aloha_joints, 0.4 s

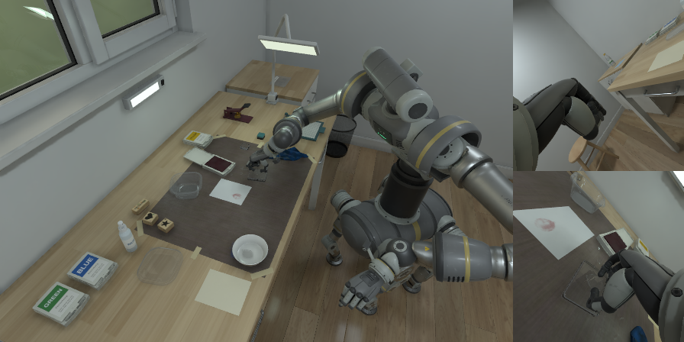R joints 54 49 -33 127 17 -102 78, 611 -271 23, 1 -1 -100, 80 -60 1, 13, tips 14 21 91, 15 56 92, 5 37 55, -8 35 49, -18 34 44. L joints 68 87 -62 130 -7 -52 97, 643 365 96, 51 11 -85, -84 -14 -53, 0, tips 18 -37 67, 15 -40 104, 5 -36 62, -8 -33 56, -19 -32 50. Torso joints 122. Camera 987 614 874, -29 -69 -66, -92 39 0
[1.194, 1.527, -1.087, 2.262, -0.122, -0.912, 1.690, 0.00, 0.018, -0.037, 0.067, 0.015, -0.040, 0.104, 0.005, -0.036, 0.062, -0.008, -0.033, 0.056, -0.019, -0.032, 0.050, 0.939, 0.858, -0.575, 2.208, 0.295, -1.781, 1.354, 0.16, 0.014, 0.021, 0.091, 0.015, 0.056, 0.092, 0.005, 0.037, 0.055, -0.008, 0.035, 0.049, -0.018, 0.034, 0.044, 0.122]

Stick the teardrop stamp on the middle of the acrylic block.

[1.193, 1.528, -1.087, 2.262, -0.122, -0.912, 1.691, 0.00, 0.017, -0.038, 0.067, 0.014, -0.040, 0.105, 0.005, -0.036, 0.062, -0.008, -0.033, 0.056, -0.019, -0.032, 0.050, 0.926, 0.855, -0.583, 2.195, 0.279, -1.763, 1.357, 0.00, 0.013, 0.023, 0.089, 0.016, 0.050, 0.090, 0.005, 0.037, 0.056, -0.009, 0.035, 0.049, -0.018, 0.034, 0.045, 0.122]
